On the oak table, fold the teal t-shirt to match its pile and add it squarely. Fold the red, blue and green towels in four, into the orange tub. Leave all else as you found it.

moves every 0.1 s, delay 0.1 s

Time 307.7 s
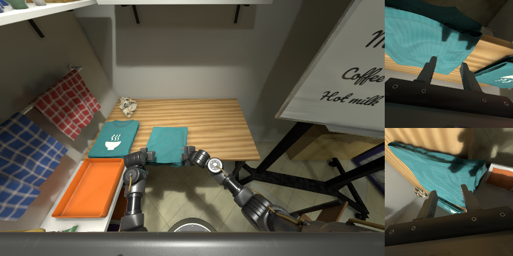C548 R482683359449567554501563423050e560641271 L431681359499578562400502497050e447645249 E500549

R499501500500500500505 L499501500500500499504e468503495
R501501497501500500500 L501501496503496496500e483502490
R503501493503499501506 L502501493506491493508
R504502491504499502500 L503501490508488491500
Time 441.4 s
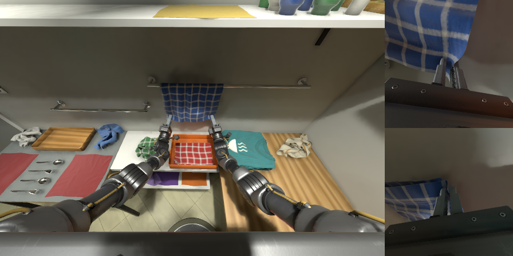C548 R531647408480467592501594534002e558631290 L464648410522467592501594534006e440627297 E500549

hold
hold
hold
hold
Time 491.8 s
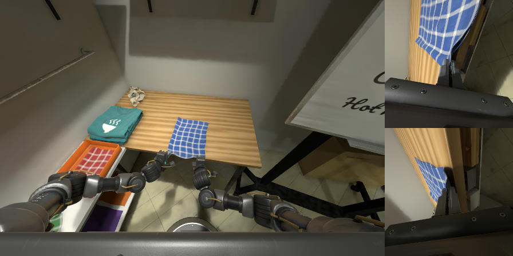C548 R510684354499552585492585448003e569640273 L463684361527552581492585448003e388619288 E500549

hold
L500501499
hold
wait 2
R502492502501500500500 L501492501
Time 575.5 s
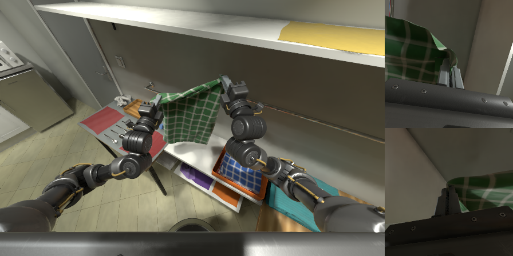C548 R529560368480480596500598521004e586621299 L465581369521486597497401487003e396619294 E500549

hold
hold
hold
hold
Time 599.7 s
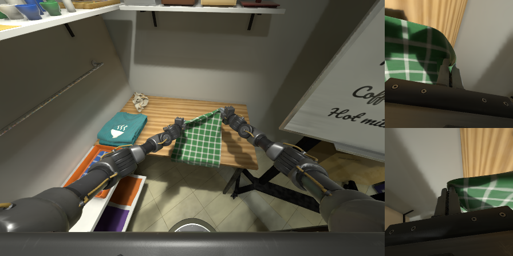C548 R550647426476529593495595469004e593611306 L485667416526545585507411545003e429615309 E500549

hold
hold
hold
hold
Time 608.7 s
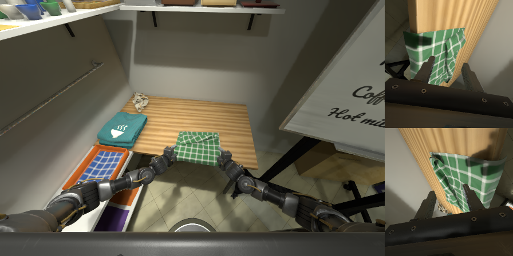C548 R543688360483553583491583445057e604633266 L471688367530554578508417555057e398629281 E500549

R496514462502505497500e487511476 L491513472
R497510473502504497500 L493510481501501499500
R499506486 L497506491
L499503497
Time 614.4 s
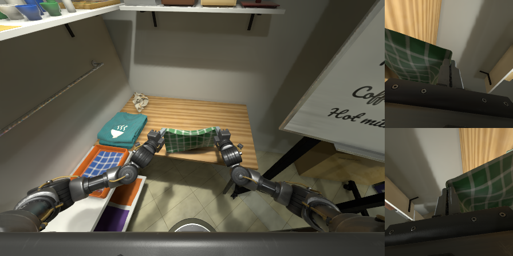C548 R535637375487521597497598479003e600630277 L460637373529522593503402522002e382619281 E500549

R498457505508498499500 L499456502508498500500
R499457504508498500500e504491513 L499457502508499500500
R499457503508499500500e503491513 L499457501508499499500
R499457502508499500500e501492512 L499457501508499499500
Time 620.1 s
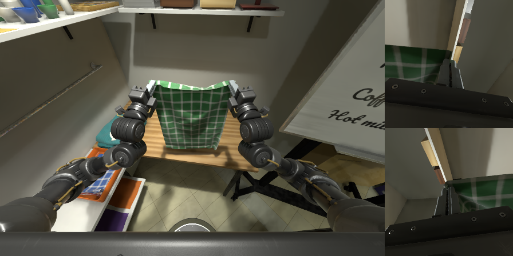C547 R537564370480480596500598520003e601618296 L462564371521481596500402480002e395616298 E500549

B556500501
B554500500
B547500499
R500497494 L500497494 B536500499
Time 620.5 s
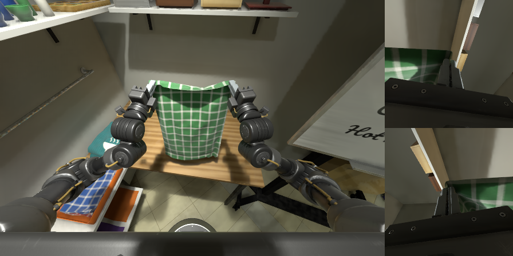C548 R537566370480482596500598519003e602617290 L462566370521482596500402481002e395616293 E500549

B522500500
hold
hold
hold
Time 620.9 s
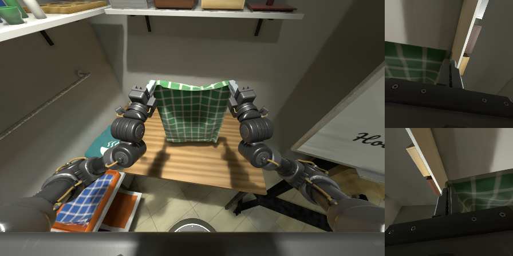C548 R537566370480481596500598519003e601617294 L462566370521482596500402481002e395616297 E500549

hold
hold
hold
hold
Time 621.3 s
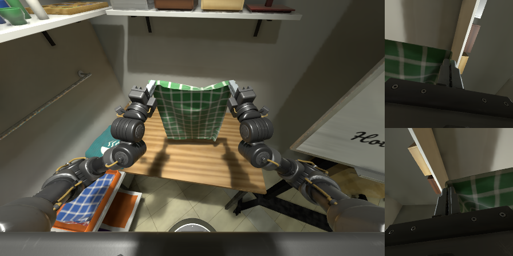C548 R537565370480481596500598519003e601618295 L462565370521481596500402481002e395616297 E500549

hold
hold
hold
hold
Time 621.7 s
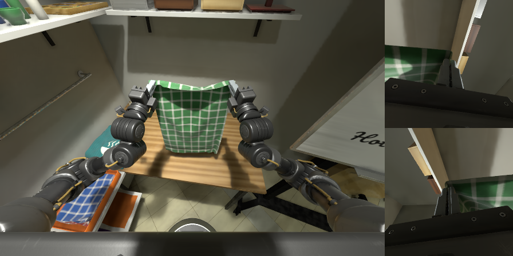C548 R537565370480481596500598519003e602618295 L462565371521481596500402481002e395616298 E500549

hold
hold
R500501499 L500501499
R500507499e500508500 L500507499e500508500
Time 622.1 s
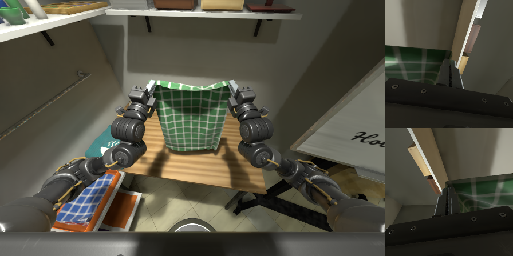C548 R537565370480481596500598519003e601618295 L462565370521481596500402481002e395616297 E500549

R500516499e500517500 L500516499e500517500
R500525500e500523499 L500525500e499523499
R500528501e501524497 L500528501e498524497
R500525501e501523498 L500525501e499523498
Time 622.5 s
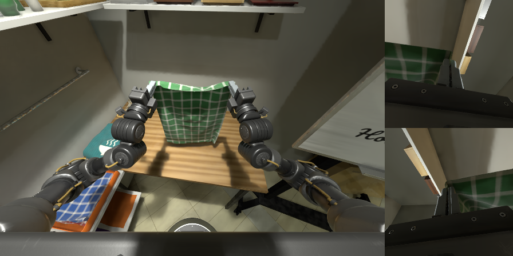C548 R537566370480481596500598519003e602617294 L462566370521481596500402481002e395615297 E500549

R500523500e501523499 L500522499e500523499
R500519499e500521501 L500519499e501522501
R500515499e498519504 L500515500e502519504
Re498511504
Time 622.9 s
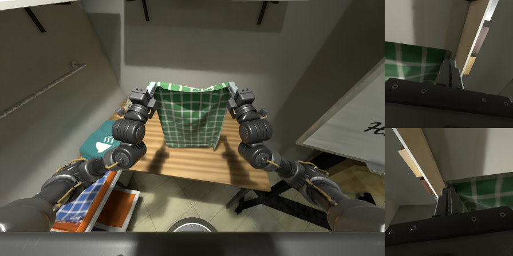C548 R537567370480481596500598519003e602617294 L462567370521481596500402481002e395615297 E500549

hold
L500499499
hold
hold
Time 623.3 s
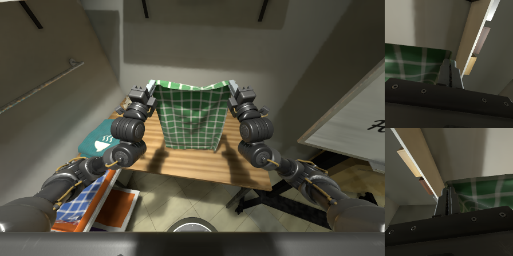C548 R537565370480481596500598519003e601618295 L462565370521481596500402481002e395616298 E500549

hold
hold
hold
hold
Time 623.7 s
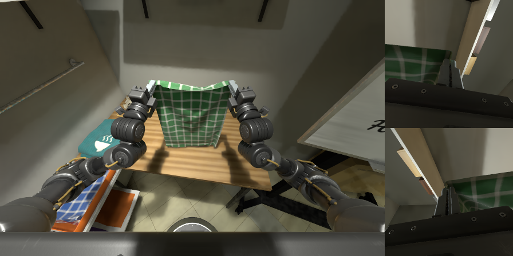C548 R537565370480481596500598519003e601618295 L462565370521481596500402481002e395616298 E500549

hold
hold
hold
hold
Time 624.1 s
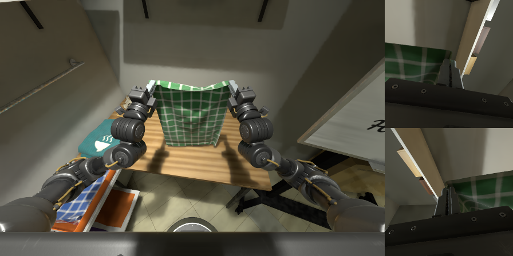C548 R537565370480481596500598519003e601618295 L462565370521481596500402481002e395616298 E500549

R500500496501500500500 L499500495501500500500
R499501491502500500500 L498501491502500500500
R499505488503500500500 L498505488503500500500
R499510489 L499510489503500500500
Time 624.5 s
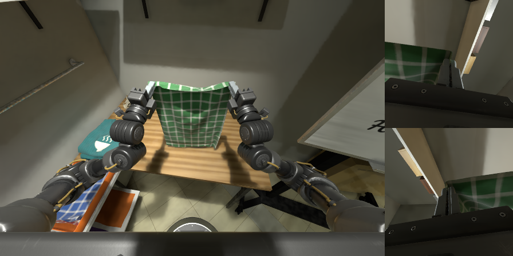C548 R537566368480480596500598521003e601619294 L461566368521480596500402479002e395617296 E500549

R499519497499500500500 L499518497500500500500
R500524507496500500500 L500524507496500500500
R500527517494500500500 L500527517494500500500
R500528524493500500500 L501528524493500500500
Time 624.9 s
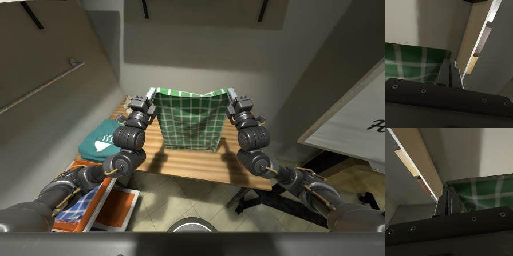C548 R537573368480482596500598519003e601622290 L461573369521482596500402481002e394620292 E500549

R500526528493500500500 L500526528493500500500
R500524529493500500500 L500524530493500500500e487481512
R501522530493500499500 L500523529493501500500e488481512
R501523530493500499500 L499523530492501500500
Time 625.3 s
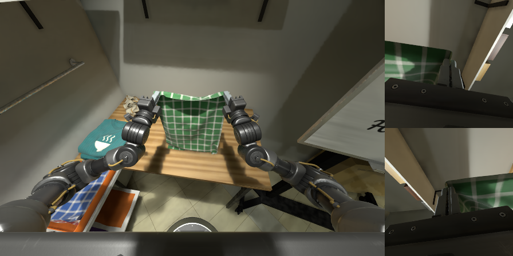C548 R536584379480491598500600509003e605618292 L461584380521490597500400490002e390615294 E500549

R500524528493500500500e507486511 L500524528493500500500
R500525527493499500500e504488510 L499524528494500500500
R500525527494500500500e501491508 L500525527494500500500
R500525527495500500500e498494507 L500525527494500500500
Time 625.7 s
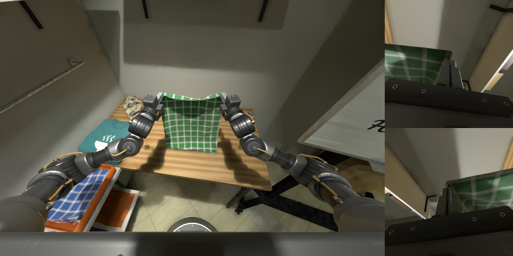C548 R537593391480500598500600500003e608613296 L461593391521499598500400499002e388610298 E500549

R499525527495500500500e496495507 L500526527494500500500
R500526527494499500500e494497508 L500526527494501500500
R500525527494499500500 L500525527494501500500
R500526527494500500500 L500526527494500501500
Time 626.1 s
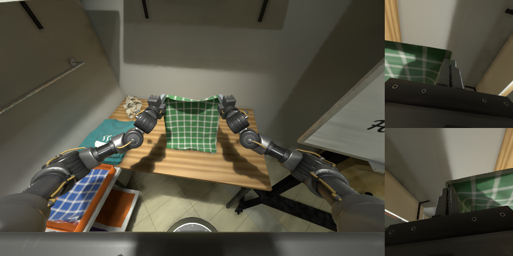C548 R537604402480507598500600493003e606611299 L461604403522506597500400507002e390608301 E500549

R500524526494500500500 L500525526494500501500
R500525526494500500500 L501524526494500500500
R501525526494500500500 L500524525494500500500
R500524525493500500500 L500524525493500500500
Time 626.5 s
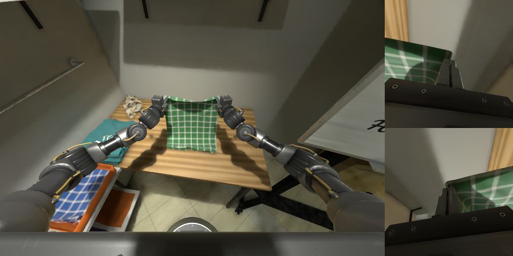C548 R537614413480514597499599485003e601610303 L461614414522514597500401515002e395608305 E500549

R500523524493500500500 L499524525493500500500
R500523524493500500500 L500524525493500500500
R500525524493500499500 L500525524493500500500
R500522524493500500500 L500523523493500500500
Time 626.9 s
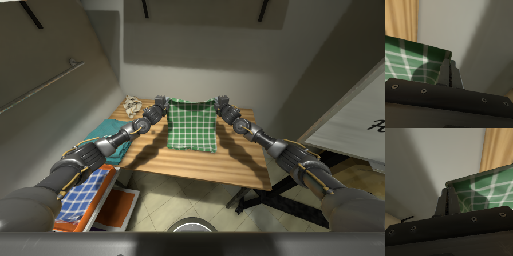C548 R537624423480523595499597476003e594609307 L461624424522523595500403523002e402607309 E500549

R500519519494500500500 L500518519494500500500
R501513513496500500500 L500513513495500500500
R500507506 L500506506
hold
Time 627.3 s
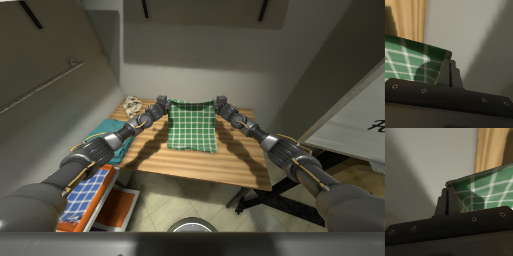C548 R537631430480530593499595470003e587606311 L461631431522530593500405531002e409605313 E500549

L500500499
hold
hold
hold
hold
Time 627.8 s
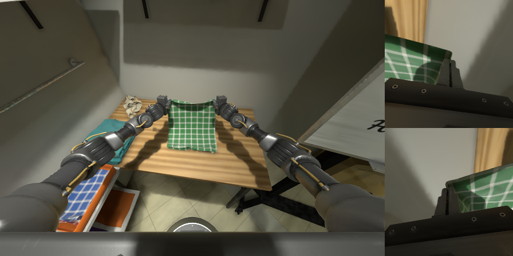C548 R537631431480530593500595469003e587606312 L462631431522530593500405531002e410605314 E500549

hold
hold
R500494494501500500500 L500494494501500500500
R500488488503500500500 L500488488503500500500
R500480481505500500500 L500480481505500500500
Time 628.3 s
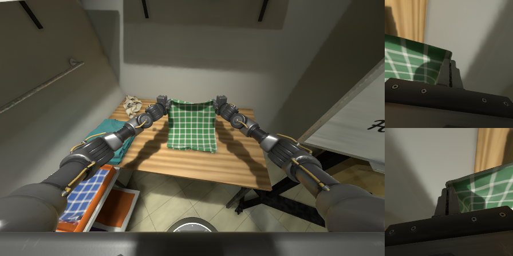C548 R537630429480529594500595470003e587606311 L461630430521529593500405530002e409605313 E500549

R500476476507500500500 L500475477507500500500
R500472474508500500500 L500473474508500500500
R500473474507500500500 L500473474508500500500
R500472475507500500500e519500490 L500472475507500500500e481500490
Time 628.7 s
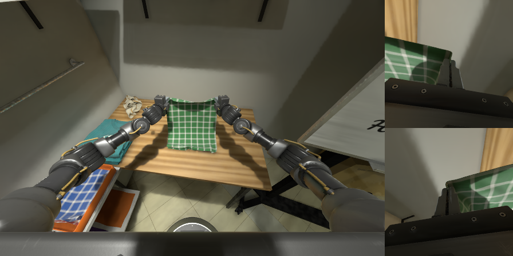C548 R537620420480521596500598479003e595609307 L461620421522521595500402521002e401607309 E500549

R500473476507500500500 L500473475507500500500e483499491
R500473476507500500500 L500473476507500500500e485499492
R500473475507500500500 L500473476507500500500
R499472475506500500500 L501472476506500500500
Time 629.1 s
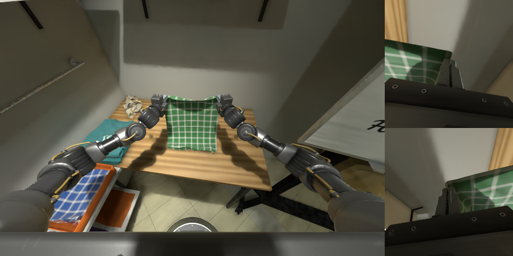C548 R537609410480512597500599488003e602609303 L461609411521512597500401512002e394607305 E500549

R500472476506500500500 L500472475506500500500
R500472476506500500500 L500472475506500500500
R500473476506500500500 L500472476506500500500
R500472476506500500500 L500472477506500500500
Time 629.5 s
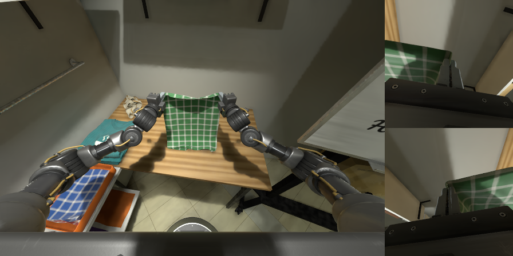C548 R537598400480504598500600496003e606610300 L461598400522504598500400504002e389607302 E500549

R500472478506500500500 L500473478506500500500
R500475481505500500500 L500476480506500500500
R500479483505500501500 L500479483505500499500
R500482485505500500500 L500481485504500499500
